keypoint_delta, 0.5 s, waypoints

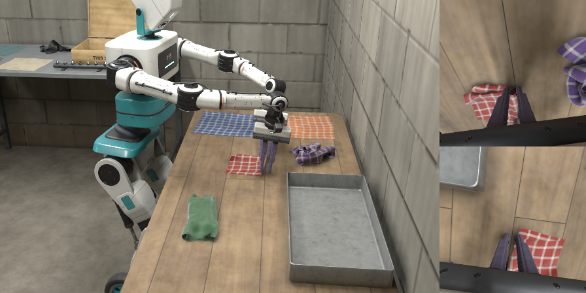R 166 853 1708, -13 99 0, -99 -13 10, 18. L 172 850 1829, -15 94 -31, 99 13 -10, 18. Base. Camera 876, 0 41 91, 100 0 0

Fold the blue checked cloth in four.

R501500500506499500506501500 L504500501504499498504501498 B500500500
